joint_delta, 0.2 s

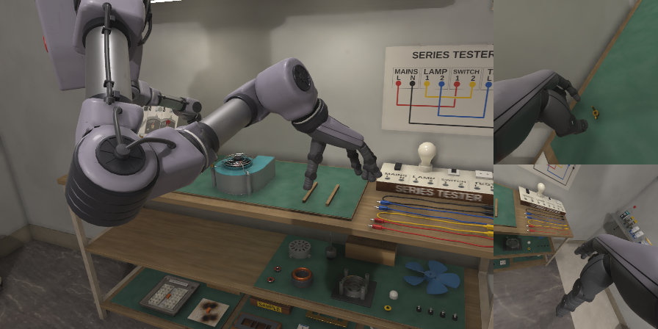R joints -24 56 140 26 -69 42, 380 -360 334, 0 0 -100, 100 0 0, 96, tips 15 -12 123, 26 105 124, 5 106 125, -16 106 122, -40 102 103. L joints -3 44 60 58 -29 -13, 377 657 75, 0 0 -100, -96 -27 0, 24, tips 15 -19 124, 23 -73 125, 5 -43 74, -11 -40 66, -27 -38 59. Torso joints 650. Base. Camera 8 -973 667, 28 88 -38, 94 -33 -8

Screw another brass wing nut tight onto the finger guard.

R498504500500503503500t500500500i500500500m500500500r500500500l500500500 L511486484499505482501t501500500i500500500m500500500r500500500l500500500
